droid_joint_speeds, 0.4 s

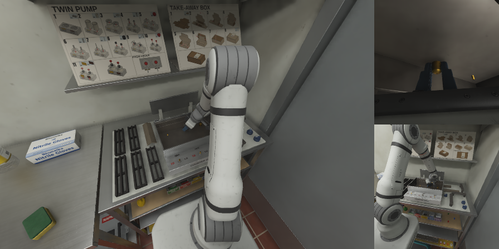R joints 20 22 121 54 33 -108, 553 -73 962, 37 34 -86, -67 74 0, 16. Torso joints 506. Base. Camera 1 121 1542, 68 -25 -68, -35 -94 0

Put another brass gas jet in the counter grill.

[-0.01, 0.00, -0.01, -0.04, 0.00, 0.03, 0.72, 0.000, 0.000, 0.000, 0.000]
